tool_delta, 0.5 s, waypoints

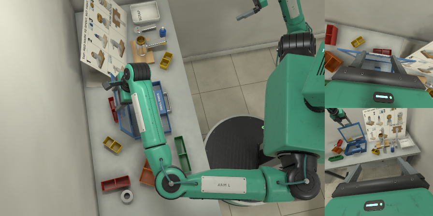R 309 1023 817, -85 48 -21, -22 5 98, 110. L -177 1069 415, -46 88 -10, -21 0 98, 76. Base. Camera 1296, 0 94 33, 100 0 0

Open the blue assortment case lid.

R501500502500500500411 L495500496500501500477 B500500500
